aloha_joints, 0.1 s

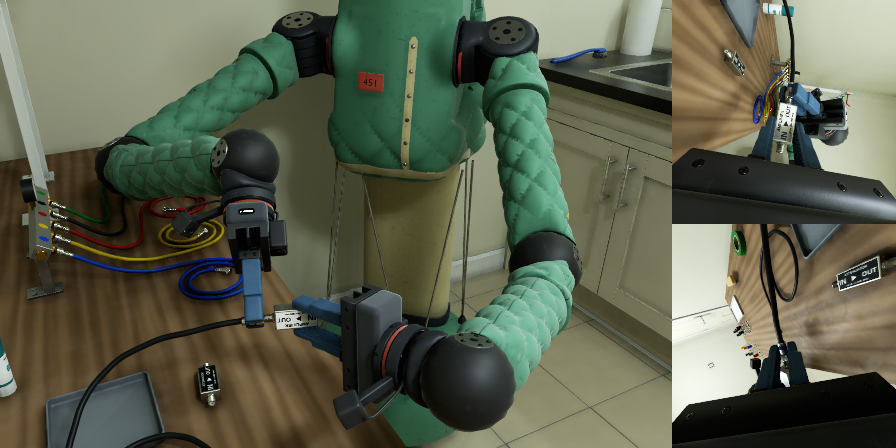R joints 70 24 -63 94 -139 65 128, 961 54 134, 71 36 -61, -54 -28 -79, 12. L joints 57 16 -23 58 -63 101 13, 945 111 132, -35 -93 -10, -12 -6 99, 24. Torso joints 551. Camera 1457 336 534, -84 -30 -45, -33 94 -1
[1.003, 0.279, -0.405, 1.017, -1.094, 1.766, 0.230, 0.22, 1.221, 0.414, -1.104, 1.641, -2.430, 1.140, 2.229, 0.11, 0.551]

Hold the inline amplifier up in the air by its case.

[1.003, 0.278, -0.404, 1.016, -1.092, 1.767, 0.229, 0.00, 1.222, 0.412, -1.105, 1.640, -2.432, 1.143, 2.231, 0.00, 0.551]
